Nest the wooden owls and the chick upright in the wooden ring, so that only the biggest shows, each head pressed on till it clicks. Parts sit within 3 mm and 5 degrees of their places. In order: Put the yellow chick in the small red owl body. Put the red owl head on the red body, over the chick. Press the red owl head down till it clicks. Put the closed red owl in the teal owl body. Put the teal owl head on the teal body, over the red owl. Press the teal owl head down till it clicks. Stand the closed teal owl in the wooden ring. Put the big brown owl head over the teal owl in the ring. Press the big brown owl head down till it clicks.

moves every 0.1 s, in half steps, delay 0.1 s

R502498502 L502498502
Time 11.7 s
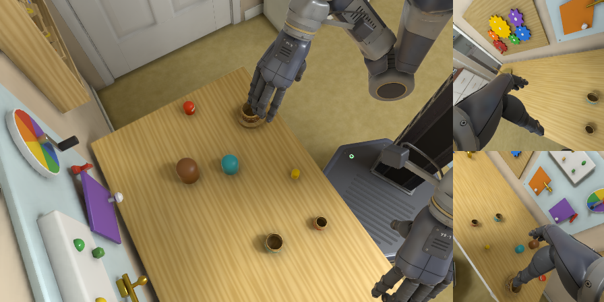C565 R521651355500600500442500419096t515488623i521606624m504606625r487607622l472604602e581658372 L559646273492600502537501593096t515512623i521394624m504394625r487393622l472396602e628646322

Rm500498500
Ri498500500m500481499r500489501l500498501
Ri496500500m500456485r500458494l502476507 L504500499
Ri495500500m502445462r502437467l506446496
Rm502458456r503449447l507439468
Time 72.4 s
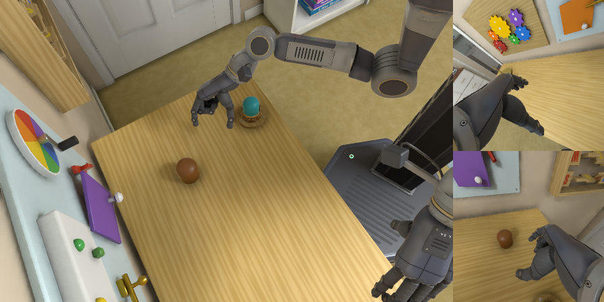C565 R477692361495584447400500510049t515503624i515591625m506543574r490540566l479539559e582658375 L559646273492600502537501593096t515512623i521394624m504394625r487393622l472396602e628646322

R442510454
R462506470
R480504482
R492500494
hold
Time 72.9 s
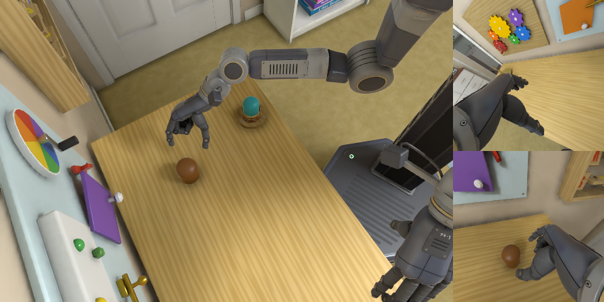C565 R463695349495584447400500510049t515503624i515591625m506543574r490540566l479539559e570657377 L559646273492600502537501593096t515512623i521394624m504394625r487393622l472396602e628646322

hold
hold
R501502496
R500508490
R500518482498498500500
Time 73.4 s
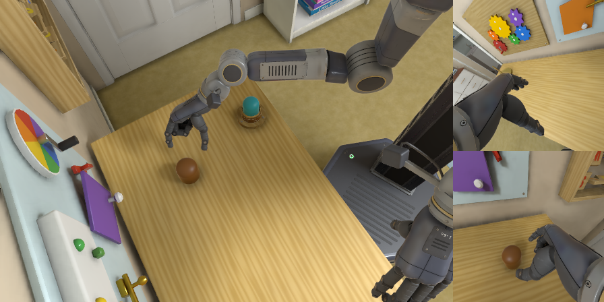C565 R463696348494584447401500510049t515503624i515591625m506543574r490540566l479539559e570657377 L559646273492600502537501593096t515512623i521394624m504394625r487393622l472396602e628646322

R498526474
R498528472
R498526474
R501526475
R501524477t500504500i500496500
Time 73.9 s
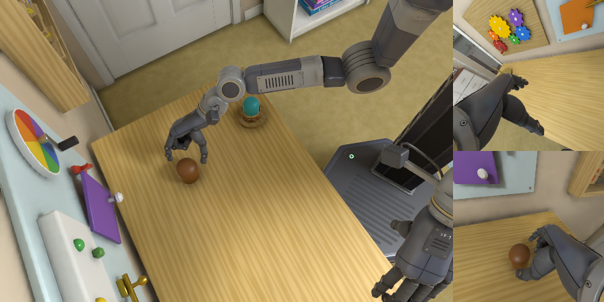C565 R462703341495584446400500509049t515503624i515591625m506543574r490540566l479539559e568656376 L559646273492600502537501593096t515512623i521394624m504394625r487393622l472396602e628646322

R501518485t500505500i500495500
R500510490t500505500i500495500
R501504494t500505500i500495500
R502502498t500504500i500495500
Rt500504500i500495500
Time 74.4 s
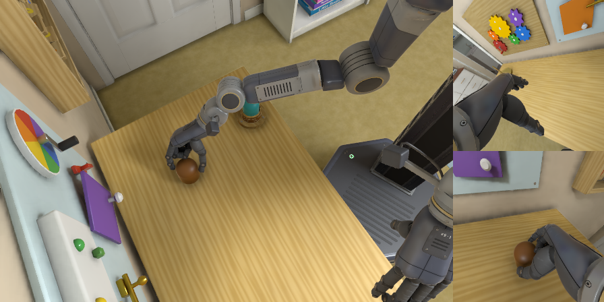C565 R461707338495584446400500509040t515509624i515584625m506543574r490540566l479539559e567656376 L559646273492600502537501593096t515512623i521394624m504394625r487393622l472396602e628646322

Rt500504500i500495500
Rt500499500i500495500
Rt500503500i500497500r500500499
Rt501508500i501493500m500500498r500500497l500500498
Rt501513499i501490499m500500497
R502496502m500500497r500500497l500500497
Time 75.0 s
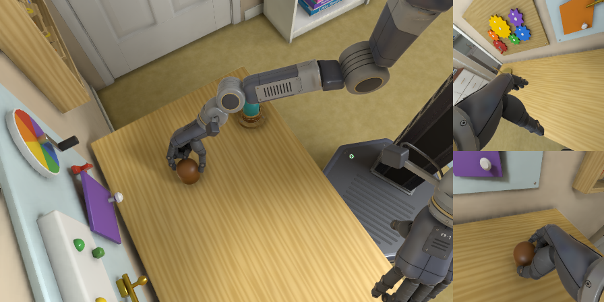C565 R461707338495584446400500509036t515510624i515580626m506543574r490540565l479539559e567656376 L559646273492600502537501593096t515512623i521394624m504394625r487393622l472396602e628646322

R502486502t500513499i501488499m500500497r500500497
R502474502m500500497r500500497l501501498
R502456500m500500497r500500497l501501498
R502442500m500500497r500500497l500501498
R504434501
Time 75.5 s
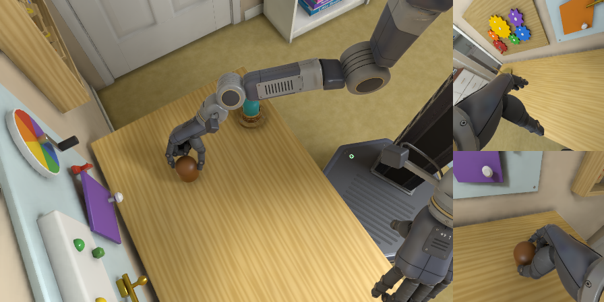C565 R461702338495584446400500509035t515512624i515580626m506544568r490540561l479540555e568656376 L559646273492600502537501593096t515512623i521394624m504394625r487393622l472396602e628646322

R505434503t501512499i501488498m500500497r500501497l500500498
R505434505
R508436508m500500497l500501498e496498509
R512452516
R517468523m500501498r499501499
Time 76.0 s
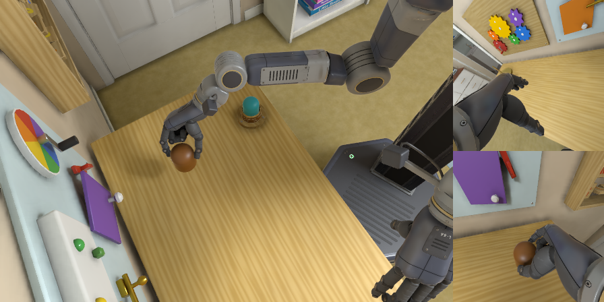C565 R462685339495584446400500509035t515512624i515580625m506544564r491541557l479541552e568656376 L559646273492600502536501593096t515512623i521394624m504394625r487393622l472396602e628646322

R528478533498500500500
R537484547
R549488563r500502499l500500499
R556488576
R561488581500500498500
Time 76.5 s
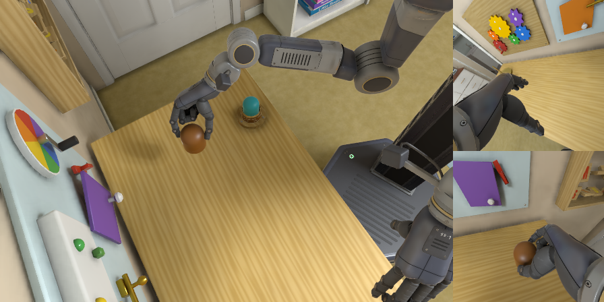C565 R470679350494584445400500510035t515512624i515580625m506545563r490542556l478542551e575657376 L559646273492600502537501593096t515512623i521394624m504394625r487393622l472396602e628646322

R564490582
R562492584500500500500
R562496584
R564502584
R564506582
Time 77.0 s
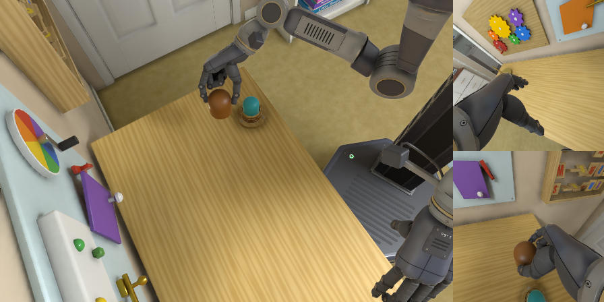C565 R486677373494584445401500510035t515512624i515580625m506545562r490543556l478542551e584658373 L559646273492600502537501593096t515512623i521394624m504394625r487393622l472396602e628646322

R562510582
R559516581
R553520570
R544520558
R532516540t502512499i500488499
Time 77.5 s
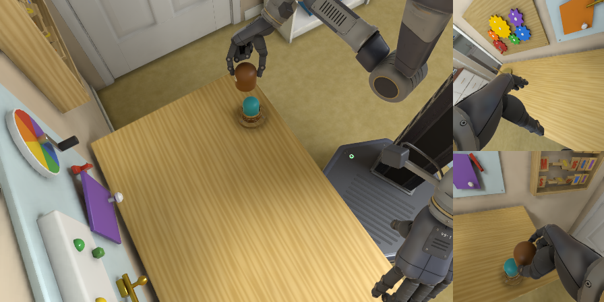C565 R502681395494583445401500510035t515512624i515580625m506545562r490543556l478542551e585658371 L559646273492600502537501593096t515512623i521394624m504394625r487393622l472396602e628646322

R520512524
R511506512
hold
hold
hold
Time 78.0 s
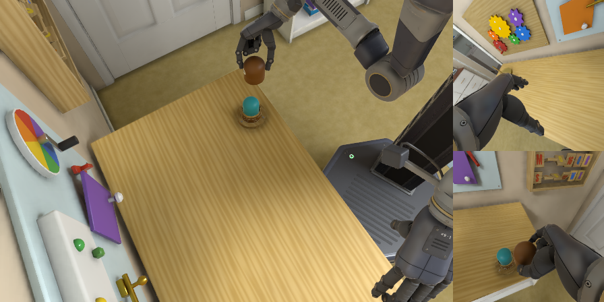C565 R507684402495584445401500510035t516512624i514580625m506545562r490543556l478542551e583658372 L559646273492600502537501593096t515512623i521394624m504394625r487393622l472396602e628645322

R501498494
R499498486
R500498471
R497498460
R495496452
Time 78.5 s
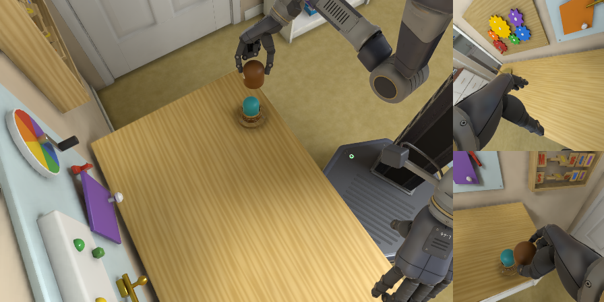C565 R506684397495584445401500510035t516512624i514580625m506545562r490543556l478542551e585657370 L559646273492600502537501593096t515512623i521394624m504394625r487393622l472396602e628646322

R495498450t500512499i502488499
R496500454
R497504460500500500500
R498512472
R500520484
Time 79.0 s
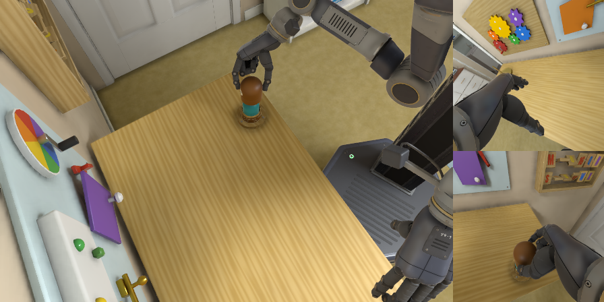C565 R504685385495584446400501510035t515512624i515580626m506545562r490543556l478542551e593657367 L559646273492600502536501593096t515512623i521394624m504394625r487393622l472396602e628646322

R503530493
R503534497
R502532500
R502530500
R502522502
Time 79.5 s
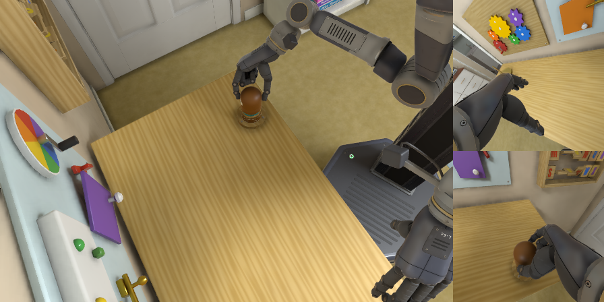C565 R504693383495584446401500510035t515512624i515580626m506545562r490543556l478542551e596656366 L559646273492600502537501593096t515512623i521394624m504394625r487393622l472396602e628646322

R502514502t500509499i501491499
R502506502t500503500i500497500
R502502502t500499500i500501500
Rt500498500i500502500
Rt500497500i500503500
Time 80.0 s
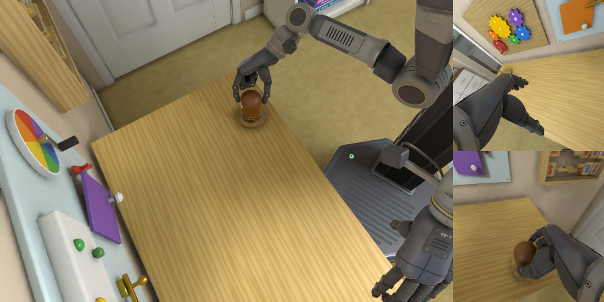C565 R504696383495584446401500510037t515510624i515581626m506545562r490543556l478542551e596656366 L559646273492600502537501593096t515512623i521394624m504394625r487393622l472396602e628645322

Rt500496500i500504500
Rt500493500i500509500m500499505r500498504l500499504
Rt500495500i500507500m500498507l500499503
Rm500499509r500498507l501498506
R502496500m500500506l501500503
R502492500503500503500m500501504l500500503
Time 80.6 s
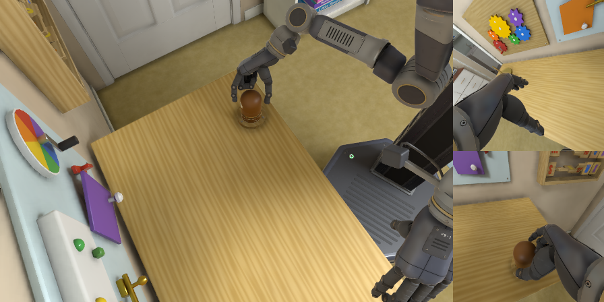C565 R504696383495584446401500510048t515503624i515590626m506543571r490541561l478540556e596656366 L559646273492600502537501593096t515512623i521394624m504394625r487393622l472396602e628646322

R503486497504500507500m500501502r500500502l500500502
R505476493504500509500m500500502r500500502
R507472486505500513500r500500502
R507480476508502517500l501500501
R509490467509502521500r500499501
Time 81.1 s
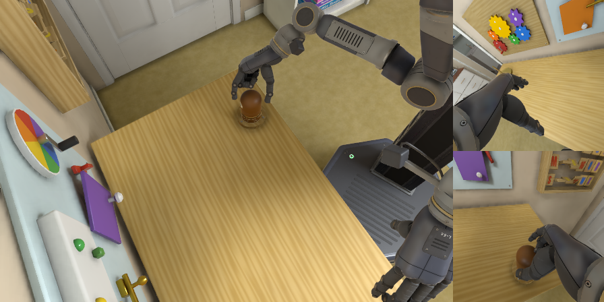C565 R505691381487585449401491510049t515503624i515590626m506543574r490541565l478540558e600655365 L559646273492600502537501593096t515512623i521394624m504394625r487393622l472396602e628646322

R509496459509500521500
R509500457508500519500l500499501
R507504468505502513500
R506508482504502507500
R505516493
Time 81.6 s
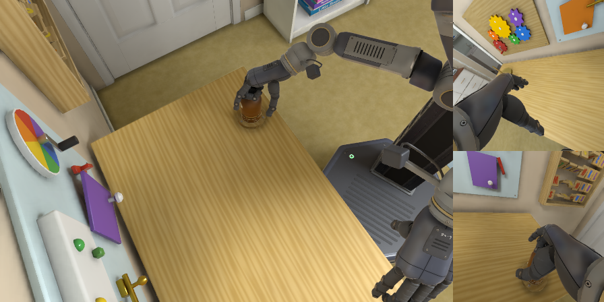C565 R506692372473586456404475510049t515503624i515590626m506543574r490540566l479539560e612650360 L560646273492600502536501593096t515512623i521394624m504394625r487393622l472396602e628645322

R503520497500500502500
R504520499
R506522499500498498500
R512532497499498494500
R514538497498500492500r500500501
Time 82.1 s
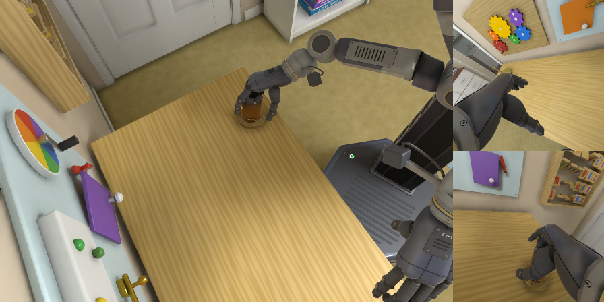C565 R506695371472586457404474509049t515503624i515590626m506543574r490540565l479539560e614649360 L560646273492600502537501593096t515512623i521394624m504394625r487393622l472396602e628645322

R513542495498500490500
R513546495r500500502
R513546495
Rr501499502
Rr501498501
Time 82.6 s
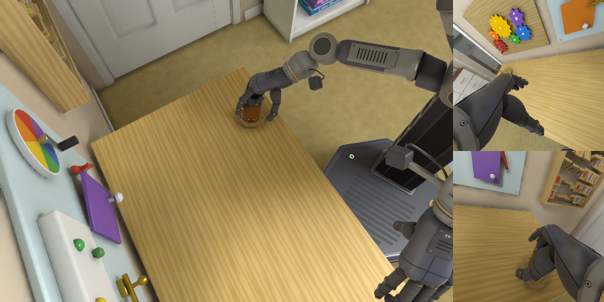C565 R507696371472588461404473508049t515503624i515590626m506543574r489542565l478539560e614649360 L560646272492600502536501593096t515512623i521394624m504394625r487393622l472396602e628645322

hold
R509542496r502498501
R507532496486500493500r502497501
R503522497487500495500
R500508500487500497500r501497501
R498496500487500499500
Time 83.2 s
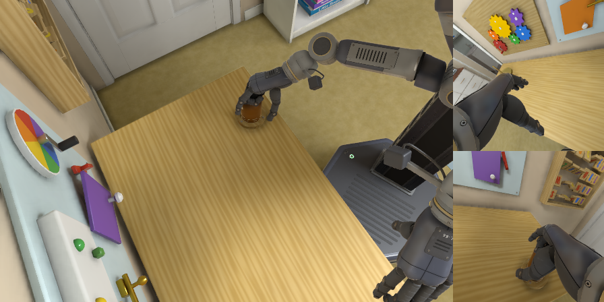C565 R506696371473587460404473508049t515503624i515590626m506543574r491540566l479539560e614649360 L560646273492600502537501593096t515512623i521394624m504394625r487393622l472396602e628646322

R498482500489502498500e490504494
R498466502491502496500t500496500i500504500e488504494
R500446510492500492500r499501500
R503438522493498489500
R504442544493500487500
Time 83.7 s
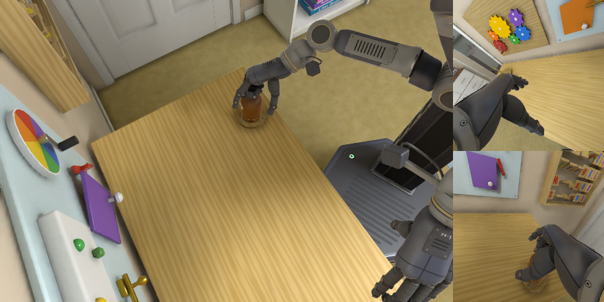C565 R506687372476586454403479510054t515500624i515594626m506543574r490539567l479539560e612650360 L560646273492600502537501593096t515512623i521394624m504394625r487393622l472396602e627646322

R503454567493500485500r500501499
R503460585492498483500
R503464596492498483500
R504468591493500485500
R505474579493500487500
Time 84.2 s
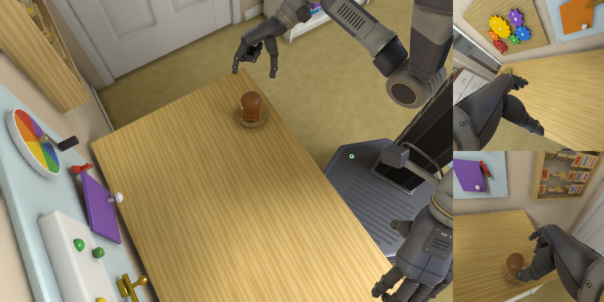C565 R506675393489585449401493511054t515499624i515594626m506543574r490540566l479539560e593657367 L559646273492600502537501593096t515512623i521394624m504394625r487393622l472396602e627646322

R504482554496498491500
R503488532499498494500
hold
R503498503
hold
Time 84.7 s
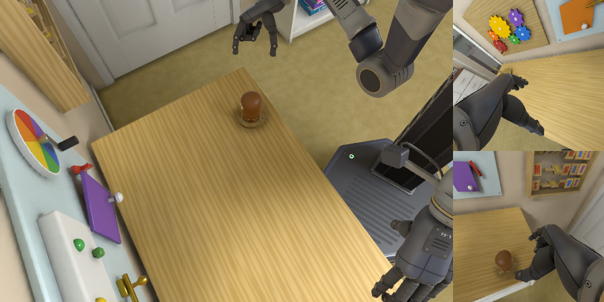C565 R507672404494584446401500510054t515499624i515594626m506543574r490540566l479539560e579658374 L559646273492600502537501593096t515512623i521394624m504394625r487393622l472396602e627646322

hold
hold
hold
hold
hold
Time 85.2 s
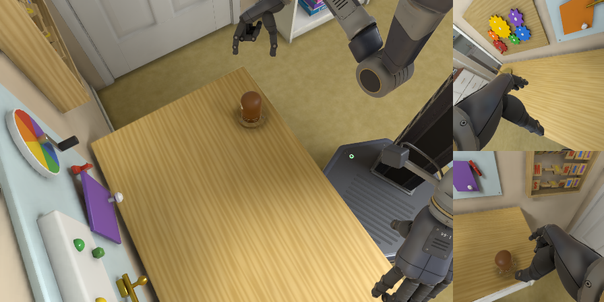C565 R507672404494584446401500510054t515499624i515594626m506543574r490540566l479539560e579658374 L559646273492600502537501593096t515512623i521394624m504394625r487393622l472396602e627646322

hold
hold
hold
hold
hold
